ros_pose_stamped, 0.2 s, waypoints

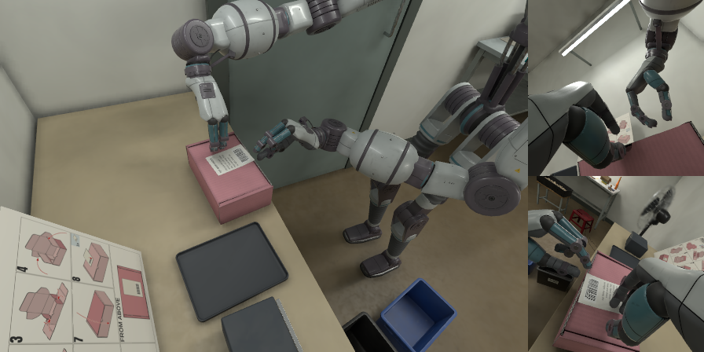R 805 -60 916, 0 2 -100, -4 100 2, 20, tips 21 37 153, 30 79 155, 6 77 154. L 691 -2 897, 91 20 -37, -32 -24 -92, 7, tips 21 -39 153, 24 -77 155, 9 -54 92. Base. Camera 892 565 1474, -24 -62 -75, -96 28 7
right_pose: {position: {x: 0.8048, y: -0.0595, z: 0.9155}, orientation: {x: -0.021, y: 1.000, z: 0.009, w: 0.002}}
right_gripper: {position: 0.0204}
right_thumb: {thumb_x: 0.0212, thumb_y: 0.0373, thumb_z: 0.1528}
right_index: {index_x: 0.0300, index_y: 0.0788, index_z: 0.1545}
right_middle: {middle_x: 0.0059, middle_y: 0.0774, middle_z: 0.1543}
left_pose: {position: {x: 0.6906, y: -0.0021, z: 0.8974}, orientation: {x: -0.685, y: 0.465, z: -0.387, w: 0.406}}
left_gripper: {position: 0.0067}
left_thumb: {thumb_x: 0.0210, thumb_y: -0.0386, thumb_z: 0.1530}
left_index: {index_x: 0.0237, index_y: -0.0771, index_z: 0.1545}
left_middle: {middle_x: 0.0088, middle_y: -0.0543, middle_z: 0.0923}
base: {forward: 0.0000, left: 0.0000, turn_left: 0.000}

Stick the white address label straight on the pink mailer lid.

right_pose: {position: {x: 0.8026, y: -0.0645, z: 0.9042}, orientation: {x: -0.021, y: 1.000, z: 0.009, w: 0.000}}
right_gripper: {position: 0.0153}
right_thumb: {thumb_x: 0.0211, thumb_y: 0.0389, thumb_z: 0.1531}
right_index: {index_x: 0.0300, index_y: 0.0757, index_z: 0.1549}
right_middle: {middle_x: 0.0058, middle_y: 0.0758, middle_z: 0.1542}
left_pose: {position: {x: 0.6969, y: 0.0028, z: 0.8914}, orientation: {x: -0.686, y: 0.465, z: -0.385, w: 0.405}}
left_gripper: {position: 0.0068}
left_thumb: {thumb_x: 0.0212, thumb_y: -0.0392, thumb_z: 0.1531}
left_index: {index_x: 0.0236, index_y: -0.0769, index_z: 0.1545}
left_middle: {middle_x: 0.0088, middle_y: -0.0543, middle_z: 0.0925}
base: {forward: 0.0000, left: 0.0001, turn_left: 0.000}
